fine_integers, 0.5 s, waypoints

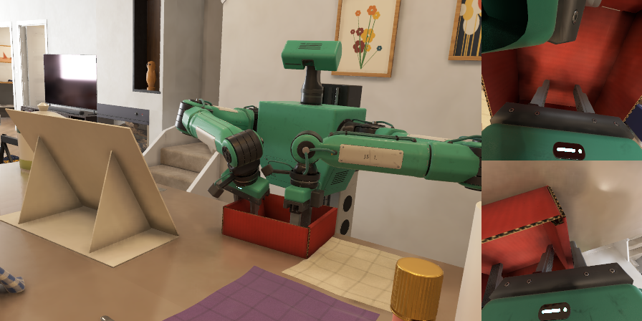R 503 150 954, -42 -27 -87, 21 -96 19, 33. L 476 298 935, 0 0 -100, -97 -23 0, 50. Base. Camera 1220 814 1286, -70 -68 -20, -70 71 6
50304,15006,95443,28136,2387,-6648,3347,47639,29847,93485,-24607,19488,-11,4967,0,0,0

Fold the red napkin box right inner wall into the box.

50589,14318,95431,27992,2364,-6560,2114,47596,29918,92286,-24600,19479,50,4962,9,0,0
